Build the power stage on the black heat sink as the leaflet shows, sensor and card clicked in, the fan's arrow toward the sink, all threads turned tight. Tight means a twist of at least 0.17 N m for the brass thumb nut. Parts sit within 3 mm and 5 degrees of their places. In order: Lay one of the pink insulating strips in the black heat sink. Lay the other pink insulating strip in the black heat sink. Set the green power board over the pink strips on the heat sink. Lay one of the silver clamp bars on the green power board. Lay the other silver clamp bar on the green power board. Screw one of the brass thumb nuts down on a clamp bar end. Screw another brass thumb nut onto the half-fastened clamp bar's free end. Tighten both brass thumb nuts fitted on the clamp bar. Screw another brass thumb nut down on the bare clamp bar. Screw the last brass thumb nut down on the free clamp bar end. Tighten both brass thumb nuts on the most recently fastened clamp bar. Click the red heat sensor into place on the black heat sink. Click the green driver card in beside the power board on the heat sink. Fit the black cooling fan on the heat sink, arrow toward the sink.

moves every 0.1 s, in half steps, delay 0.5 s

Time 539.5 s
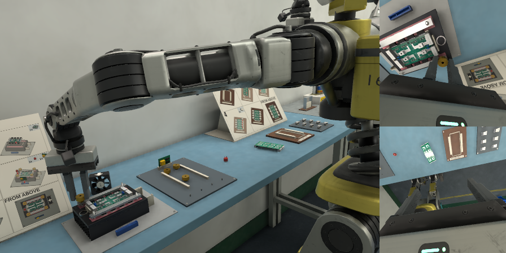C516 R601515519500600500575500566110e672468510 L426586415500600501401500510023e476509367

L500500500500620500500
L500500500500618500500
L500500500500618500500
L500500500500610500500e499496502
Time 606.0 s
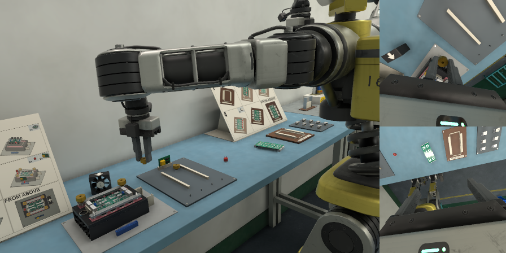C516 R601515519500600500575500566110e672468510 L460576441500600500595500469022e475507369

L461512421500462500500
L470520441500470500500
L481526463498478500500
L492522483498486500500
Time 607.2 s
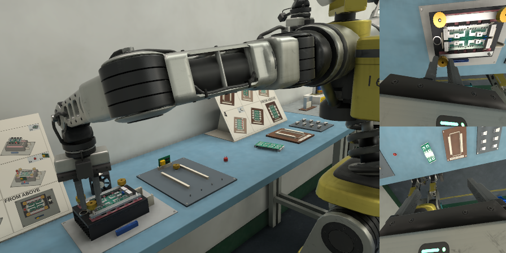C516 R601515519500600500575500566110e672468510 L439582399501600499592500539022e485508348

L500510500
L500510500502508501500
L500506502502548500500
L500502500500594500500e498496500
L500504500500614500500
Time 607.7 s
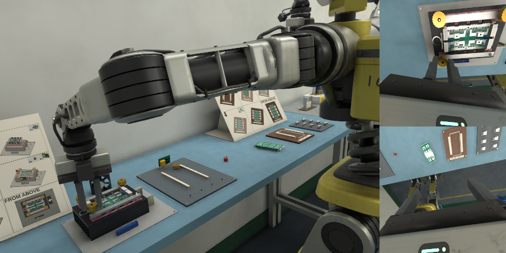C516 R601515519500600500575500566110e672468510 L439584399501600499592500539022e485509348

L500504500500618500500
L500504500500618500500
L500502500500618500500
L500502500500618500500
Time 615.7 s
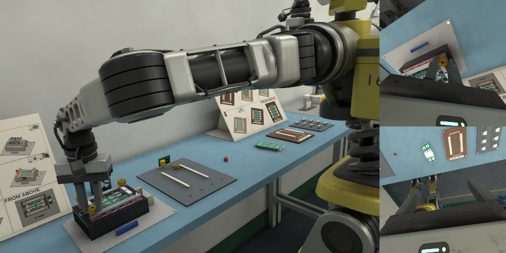C516 R601515519500600500575500566110e672468510 L439585399500600500402500518022e485509348

Re498500500 L500500500500618500500e499494502
L500500500500618500500
L500500500500618500500
L500500500500610500500
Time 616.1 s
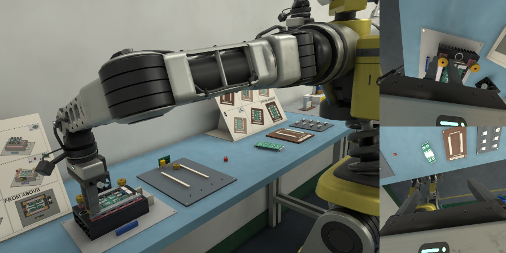C516 R601515519500600500575500566110e672468510 L439585399500600500454500589022e485509348

L500500500500568500500
L500500500500524500500
hold
hold
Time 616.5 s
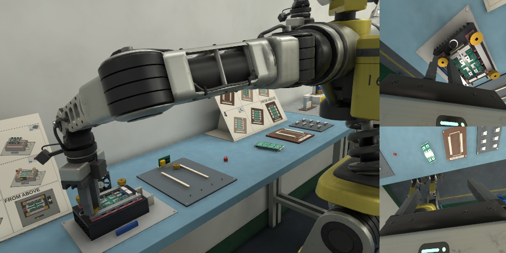C516 R601515519500600500575500566110e672468510 L439585399500600500540500592022e484508348

L500500500500450500510
L500500500500400500508
L500500500500382500500
L500500500500382500500
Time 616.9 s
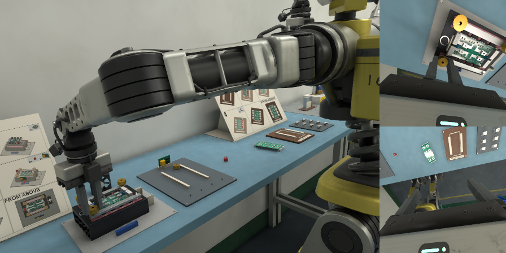C516 R601515519500600500575500566110e672468510 L439585399500600500566500575022e484508348

L500500500500382500500
L500500500500382500500
L500500500500382500500
L500500500500382500500
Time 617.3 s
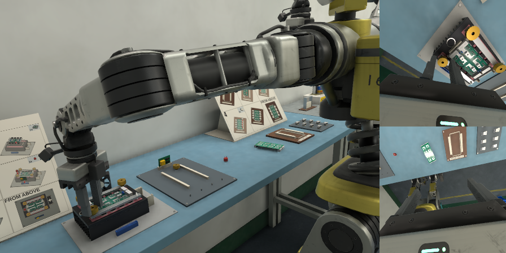C516 R601515519500600500575500566110e672468510 L439585399500600500512500599030e485509348

L500500500500382500500
Re498500500 L500500500500382500500e499494502
L500500500500382500500
L499498502500382500500
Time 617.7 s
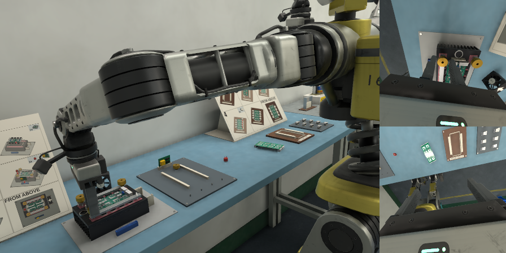C516 R601515519500600500575500566110e672468510 L439585399500600501430500572030e485509348

L501502498500382498500
L500500500500382500500
L500500500500382500500
L500500500500382500500
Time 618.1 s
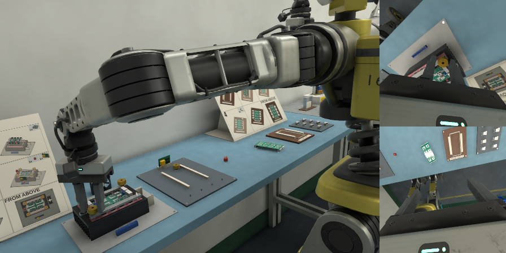C516 R601515519500600500575500566110e672468510 L439585400499600501401499490030e485508348

L500500500500382500500
L500500500500382500500
L500500500500382500500
L500500500500382500500
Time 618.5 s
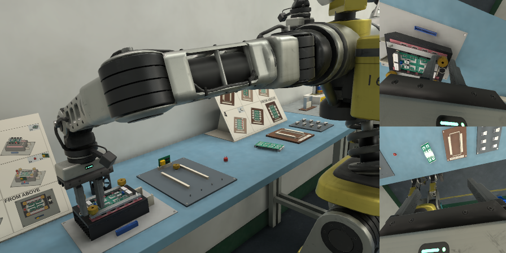C516 R601515519500600500575500566110e672468510 L439585400500600500446500416030e485508348

L500500500500382500500
L500500500500382500500
L500500500500382500500e498494500
L502500500500382500500
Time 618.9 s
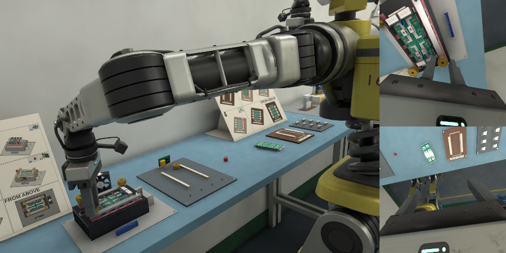C516 R601515519500600500575500566110e672468510 L439585399500600500532500405030e484509348

L500500500500382502500
L500500500500390500500
L500500500500432500500
hold
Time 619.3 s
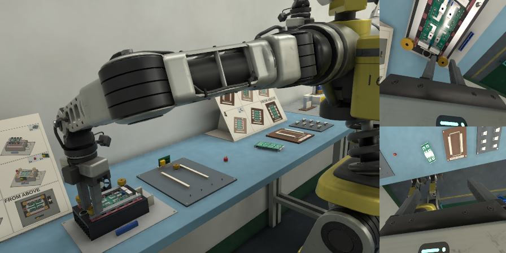C516 R601515519500600500575500566110e672468510 L439585399500600499590499456030e484509348

hold
L500500500500500500500
hold
L500500500500508500480
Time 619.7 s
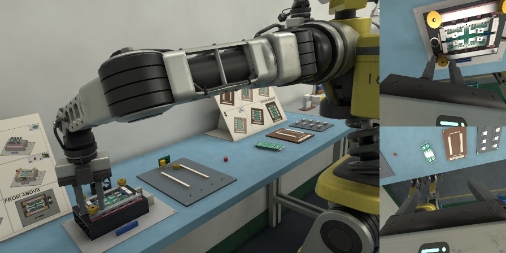C516 R601515519500600500575500566110e672467510 L439585399501600500592500538030e484508348

L500500500500550500500
L500500500500594500500
L500500500500614500500
L500500500500618500500
L500500500500618500500
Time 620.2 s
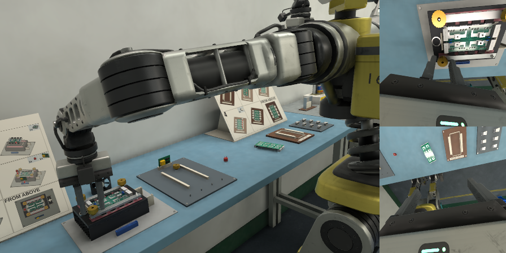C516 R601515519500600500575500566110e672467510 L439585399500600500592500539030e484508348

L500500500500618500500
L500500500500618500500
L500500500500618500500
L500500500500618500500
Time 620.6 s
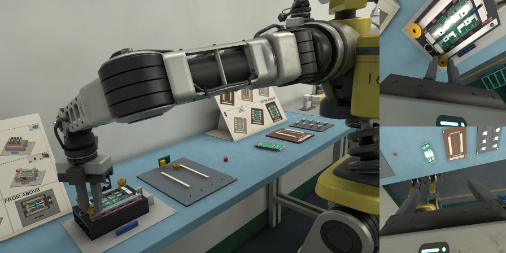C516 R601515519500600500575500566110e672467510 L439585399500600500592500460022e485509348

L500500500500618500500
L500500500500618500500
L500500500500618500500
L500500500500618500500
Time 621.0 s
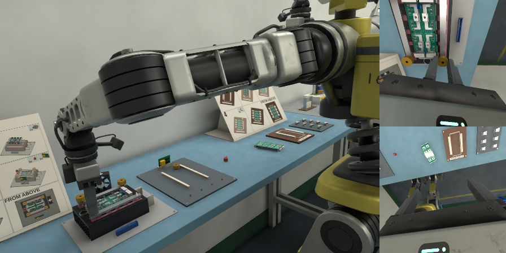C516 R601515519500600500575500566110e672467510 L439586399499600500526500404022e485509348

L500500500500618500500
L500500500500618500500
L500500500500620500500e496494501
L500500500500620500500
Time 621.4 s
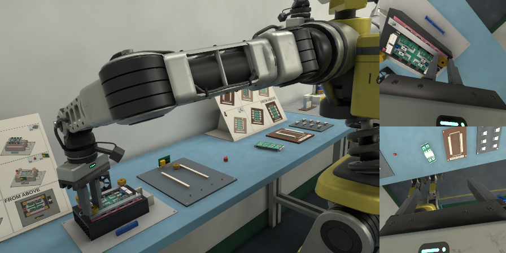C516 R601515519500600500575500566110e672467510 L439586399500600500441500419022e485509348

L500500500500618500500
L500500500500618500500
L500500500500618500500
L500500500500618500500
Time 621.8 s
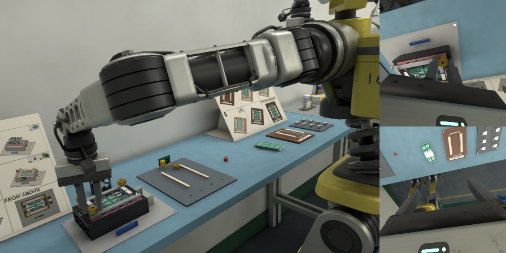C516 R601515519500600500575500566110e672467510 L439586399500600501400500496022e485509348

L500500500500618500500
L500500500500618500500
L500500500500618500500
L500500500500618500500
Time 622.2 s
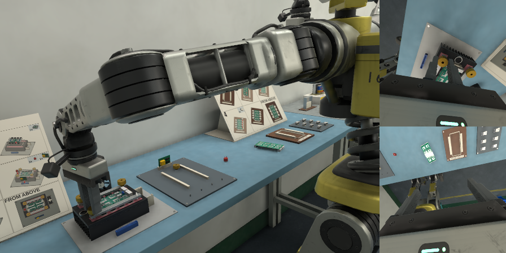C516 R601515519500600500575500566110e672467511 L439586399501600500435500576022e485509348

L500500500500610500500
L500500500500568500500
L500500500500524500500
hold
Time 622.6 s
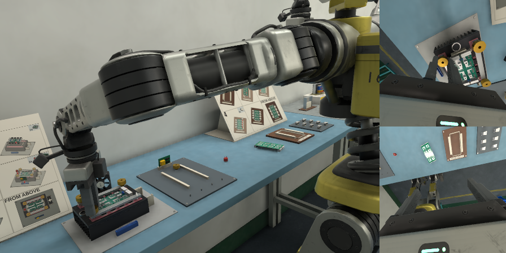C516 R601515519500600500575500566110e672467511 L439586399501600500508500600022e484509348

hold
L500500500502450500510
L500500500500400500508
L500500500500384500500
